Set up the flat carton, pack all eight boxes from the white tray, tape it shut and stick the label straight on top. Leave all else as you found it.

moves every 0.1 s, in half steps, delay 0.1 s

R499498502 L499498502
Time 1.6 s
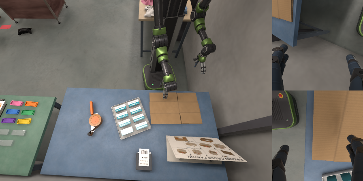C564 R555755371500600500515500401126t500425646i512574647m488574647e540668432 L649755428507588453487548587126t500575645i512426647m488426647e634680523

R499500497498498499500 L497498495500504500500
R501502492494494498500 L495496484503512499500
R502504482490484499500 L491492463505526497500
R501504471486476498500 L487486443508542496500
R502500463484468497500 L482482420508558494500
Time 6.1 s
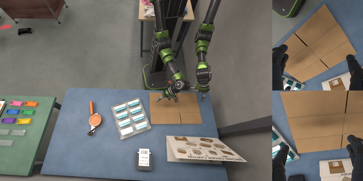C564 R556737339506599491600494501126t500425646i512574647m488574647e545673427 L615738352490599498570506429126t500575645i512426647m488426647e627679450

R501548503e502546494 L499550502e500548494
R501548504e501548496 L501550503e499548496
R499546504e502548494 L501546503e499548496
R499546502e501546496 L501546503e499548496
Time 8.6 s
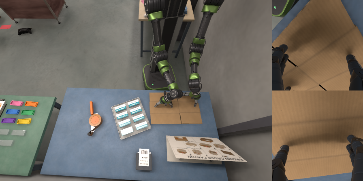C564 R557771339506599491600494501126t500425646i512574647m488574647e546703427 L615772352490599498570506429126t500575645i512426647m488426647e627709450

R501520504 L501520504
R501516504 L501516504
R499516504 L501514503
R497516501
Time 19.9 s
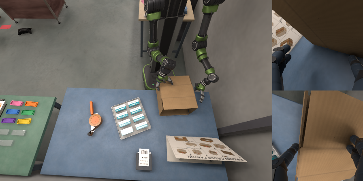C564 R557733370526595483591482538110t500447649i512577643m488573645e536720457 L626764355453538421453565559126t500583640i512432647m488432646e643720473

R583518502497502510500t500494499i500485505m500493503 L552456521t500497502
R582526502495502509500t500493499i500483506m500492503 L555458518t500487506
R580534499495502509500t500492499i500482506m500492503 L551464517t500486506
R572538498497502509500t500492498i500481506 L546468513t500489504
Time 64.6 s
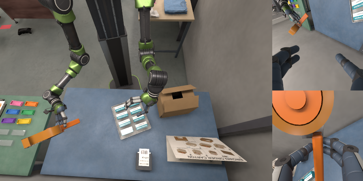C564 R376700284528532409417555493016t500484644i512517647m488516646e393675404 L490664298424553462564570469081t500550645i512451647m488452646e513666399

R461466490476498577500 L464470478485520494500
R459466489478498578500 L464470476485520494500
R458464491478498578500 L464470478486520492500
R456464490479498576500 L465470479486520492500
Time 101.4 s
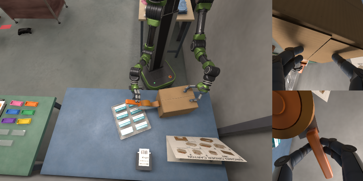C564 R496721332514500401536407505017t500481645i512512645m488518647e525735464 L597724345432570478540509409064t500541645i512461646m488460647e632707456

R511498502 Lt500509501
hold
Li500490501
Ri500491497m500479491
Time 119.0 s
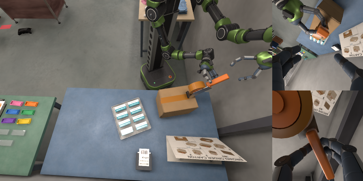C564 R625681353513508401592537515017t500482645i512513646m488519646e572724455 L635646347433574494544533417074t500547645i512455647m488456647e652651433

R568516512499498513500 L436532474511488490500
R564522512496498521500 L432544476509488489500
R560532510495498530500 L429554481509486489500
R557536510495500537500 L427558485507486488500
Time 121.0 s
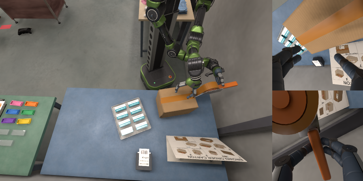C564 R655705357509506401540591509016t500483645i512514646m488518646e582719456 L574703339468591472586514450074t500547645i512455647m488456647e604674442

R510502504497500508500 L441580510489486491500
R516506505498500515500 L453576511491490492500
R526514507498500522500 L469564509494492494500
R532520509496500528500 L481556507496496495500
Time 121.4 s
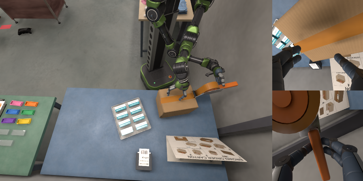C564 R657707358508505400533594508016t500483645i512515646m488518646e583718456 L565717340475591465589507456074t500547645i512455647m488456647e598677446

R537528509496500533500 L492546505
R537532509496500536500 L498540503
R532538509496500536500 L501530503
R527538510496502536500i500482493m500481491 L501524503
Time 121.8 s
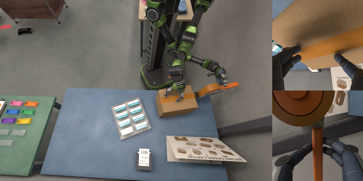C564 R664713359507505400514599506017t500483644i512521648m488514645e586715455 L564724340477590464590506457074t500547645i512455647m488456647e598678446

R521536508498504534500i500475491m500484493 L501524506
R515532507498504529500 L501524506502500501500
R508524503499502523500
R504518500499502516500 Lt500499501
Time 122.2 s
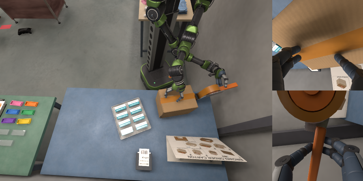C564 R667719360504504400497600504017t500483644i512520648m488514645e589712454 L565724340476590463590506457074t500546645i512454646m488456647e598678446

L500524504
hold
hold
R497498501500500504500 Li500502501
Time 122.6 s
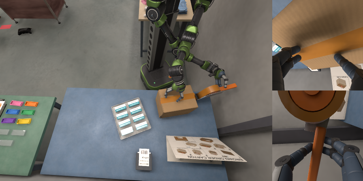C564 R667720360503504400494600504017t500483644i512520648m488514645e590712454 L565724340477590463590505457074t500546645i512454646m488456647e598678446

Lt500500501
hold
hold
R498498499498500506500
R498500496497502508500
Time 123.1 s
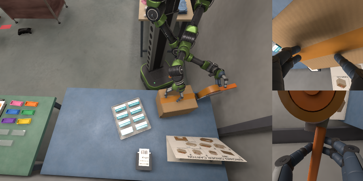C564 R667720360503504400493600504017t500483644i512520648m488514645e590712454 L564724340477590463590505457074t500546645i512455646m488456647e598678446

R494504494496502514500i500475490m500485494
R491506492495504516500 Li500502501
R488508493494504520500
R485508493494504520500
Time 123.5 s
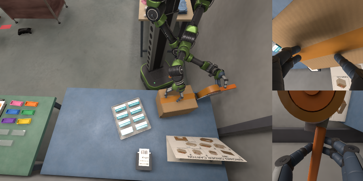C564 R666721360501502400487599502017t500483644i512520648m488514645e590712453 L564724340477590463590505457074t500546646i512455646m488456647e598678446

R485506493494502520500
R484506495495502518500 Lt500499501
R486504496498500515500
R483504497499502513500
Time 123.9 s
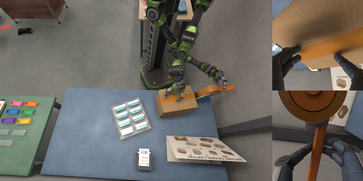C564 R664722359500500400477597500017t500483645i512520648m488514645e588713453 L565724340477590463590505457074t500546646i512454647m488456647e598678446

R483504497i500475489m500487494
R483502497500502507500 Li500504500
Lt500502500i500505500
hold
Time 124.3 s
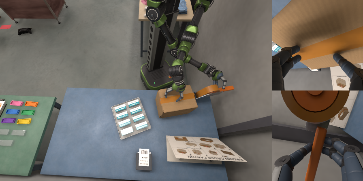C564 R664723359500500400474596500017t500482645i512520647m488513645e586715454 L564724340477590462590505457072t500544646i512453647m488456647e597678447

R489500495m500488496 Lt500503500i500506500
Lt500503500
Lt500504500i500506500
hold
R488502497499502502500 Lt500504501i500507500
R486502496501502498500 Lt500504501
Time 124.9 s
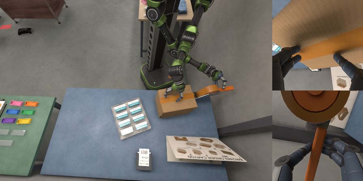C564 R663723359500500400473596500017t500482645i512520647m488513645e586715454 L564724340476590463590506457073t500545645i512454646m488456647e597678447

R481500493503502492500
R475492491503502483500 Lt500505501i500507500
R465476488504504474500
R456456487507504467500i500476491m500489496
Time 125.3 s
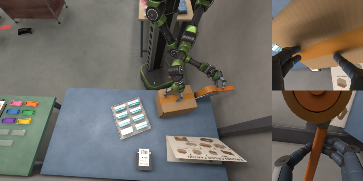C564 R662722358500502400482598502018t500482645i512521647m488513645e585716454 L564724340477590462590505457073t500545646i512455646m488456647e597678447

R446434485508504460500 Lt500505500
R439422485511502457500
R434420484509502456500 Li500505501
R431424485508502458500
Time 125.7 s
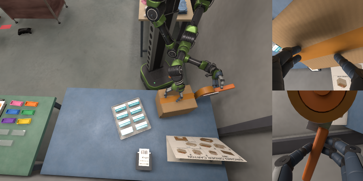C564 R653711356500508400509599508019t500482645i512523648m488513645e580720456 L564724340477590463590505456073t500546646i512456646m488456647e597678447

R429434486506502461500
R428440487506502464500 Li500504501
R434450489506502468500
R443456490504502472500i500473490m500490496
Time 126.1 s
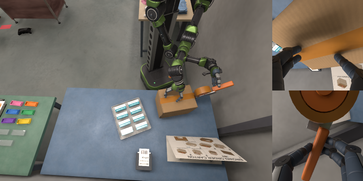C564 R642700353502513401536593513019t500482645i512524648m488513645e575723456 L564724340476590463590506456073t500546646i512456647m488456647e597678446

R456466491503502481500 Li500503501
R468476494502502489500
R479488496501502498500
hold
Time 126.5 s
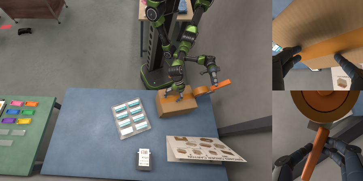C564 R635694352503515401549586515019t500482645i512524648m488513645e573724456 L564724340476590463590506456073t500546646i512456647m488456647e597678446

hold
Li500502500
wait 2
R500502500498500506500
R509502501498502503500 Lt500505500
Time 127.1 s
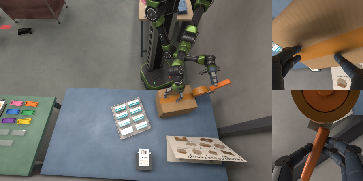C564 R635694352503516401550585515019t500482645i512524648m488513645e573724456 L564724340476590463590506456073t500546645i512456646m488456647e597678446

R523502505496502502500i500472489m500491497 Li500502501
R537500509496500500500
R551500513495500497500t500520491i500468486m500490496 Li500501501
R560500514496500495500
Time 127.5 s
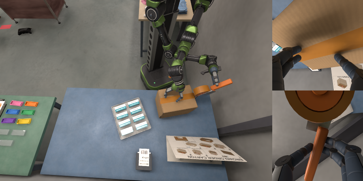C564 R640694353503513401552584513018t500483645i512522647m488515646e577721456 L564724340476590463590506456073t500547645i512456646m488456647e597678446

R560502514497500493500 Li500500501
R554500513497500493500 L506522506
R541500509496500495500 L504510505
R529500506498500496500 L505496503i500499501
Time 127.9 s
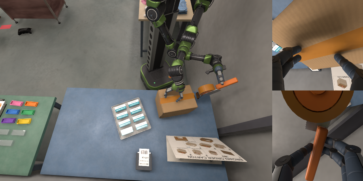C564 R650695355503511401557582511018t500483645i512522647m488514646e584717455 L564724340476590463590506456073t500546645i512456647m488456647e597678446

R513502501499498494500 L505474503503498499500t500504501
R499502497500496488500 L510450504502496501500
R486504489502494475500 L514430504499494502500t500499500i500500499
R476508482501492461500 L523428505499492502500t500497499
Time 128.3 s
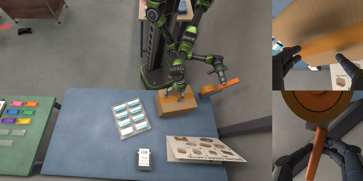C564 R651696354506511401563577513018t500483645i512522647m488515646e584716454 L565718340477590464591507458077t500550646i512455647m488456647e598677446

R468516472502488444500 L533436507499490502500t500496499
R460524465502486433500 L542442508501488503500t500498500
R457524459504484427500 L547450508501486503500
R457522459506484423500 L547452511498486503500
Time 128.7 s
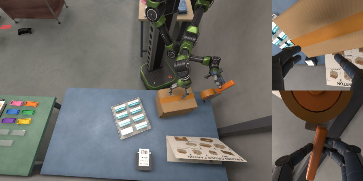C564 R645700348518509402585548520018t500483645i512521647m488515646e579719453 L572707341478590462593508464074t500547646i512455646m488456647e600678445

R458522462507486422500 L549452512496486502500
R460520463507488422500 L551452516495486504500
R461518464507488422500 L550454518495488504500
R462514462510490421500 L552458519494488506500
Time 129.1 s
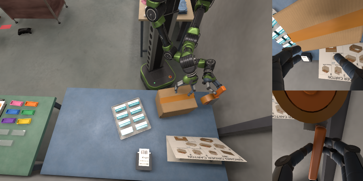C564 R638704341529502404596503529017t500483645i512519646m488515646e573722452 L580699342479588458596509472074t500547646i512455646m488456647e604682446

R462514462510490421500i500474488m500488496 L552458519492488505500
R464512463511490419500 L553460521492486505500
R466510464512492420500 L552460523491488504500
R466506467512492420500i500477489m500487495 L553462524490488505500
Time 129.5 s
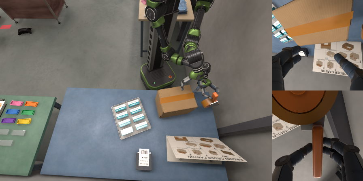C564 R632706334533493406584456533016t500483645i512516646m488516646e568724450 L589692345480585452597511479074t500547646i512455646m488456647e607686447

R468506468514492421500 L555464525488488504500
R470504469515492420500 L555466525488488504500
R467502470515494420500i500479491m500486495 L554468527490488505500
R466500471515494420500 L554470527489488507500
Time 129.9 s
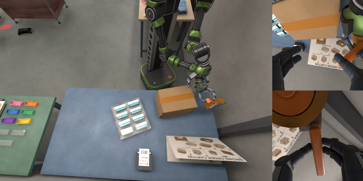C564 R626708327532486406552420529016t500482645i512514645m488516646e563725448 L599686349481581445598512485074t500547646i512455646m488456647e611691448

R466498471517494421500i500481492 L556472528489488507500
R467498474520494420500 L556474528487488506500
R467496474520494420500 L556478528487488506500
R466494476520494420500i500483493m500485494 L556482528487488506500
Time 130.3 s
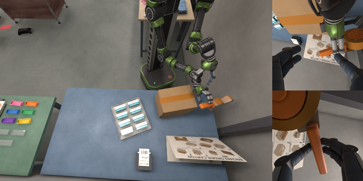C564 R621708322527483405508402520016t500482645i512513644m488516647e559725446 L608682353482576437598515491074t500547646i512455646m488456647e616696450

R464494475521494421500 L555486530490488505500
R464494475524494421500 L555488530490488505500
R464492475524496421500 L552492533490490505500
R464490475526496422500 L554496534490490505500
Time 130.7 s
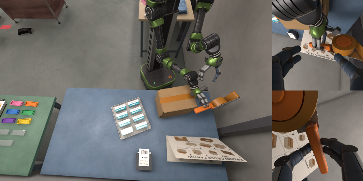C564 R614708317522485404463407506016t500482645i512513645m488517647e555726444 L618680358484571431598518497074t500547646i512455646m488456647e620701453

R464490478526494422500t500522491i500485494m500483493 L553498536490490505500
R464492478529494421500 L552500538490490505500
R463492479530494422500 L549502538491490504500
R461492480532494423500 L548504540491490504500
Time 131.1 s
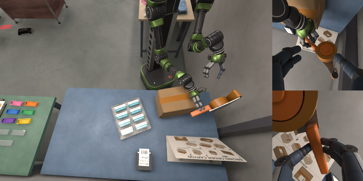C564 R608707312519492402425434491016t500482645i512513645m488517647e551725441 L627680364486566426598521501074t500547646i512455646m488456647e624707457

R461490483532492423500 L549506538491490504500
R460492484534492424500 L548506540491490504500
R461490487535492425500 L548508540491490504500
R460492489535492425500 L548508540491490504500
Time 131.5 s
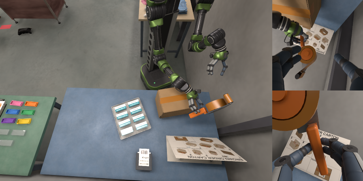C564 R601707309522504403406476478016t500482645i512514645m488517647e547725439 L635681370490561422597524506074t500547646i512455646m488456647e628713463

R459492490537492426500 L548508540490490505500
R458492492537490426500 L547508542491490504500
R457490494539490427500 L547508542491490504500
R456492496539490430500 L545508540491490504500
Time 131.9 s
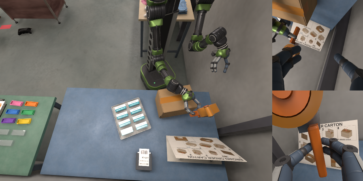C564 R594706307531515406407524473016t500482645i512514646m488516646e542724437 L643682376493556418596526510074t500547646i512455646m488456647e632718469

R456494496541490431500 L545508540491490504500
R456494498543490432500 L544510542492490505500
R456498498546488434500 L546508543492488505500
R455498500547488437500 L545508540491488504500
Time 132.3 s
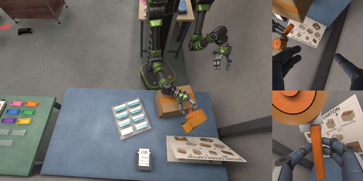C564 R586706306545524414427566480016t500483645i512516646m488516646e538723434 L651684383497552415594530514074t500547646i512455646m488456647e635722475

R453500499549488441500i500481492m500485494 L545508540491490504500
R453502499551488442500 L544508542491490504500
R453504499554486444500 L544508542491490504500
R455506500556486445500 L544508542491490504500
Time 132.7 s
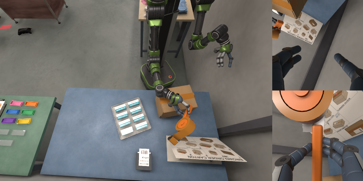C564 R578708305562531428457590501016t500483645i512517647m488515645e534721431 L659686390501547412593533518074t500547646i512455646m488456647e638726482

R454506502556486448500t500521490i500478490m500487495 L544508542491490504500
R456506503555486450500 L543508541491490504500
R459504505550486454500 L538508538492490505500
R465502504543488461500m500488496 L534504533493490503500
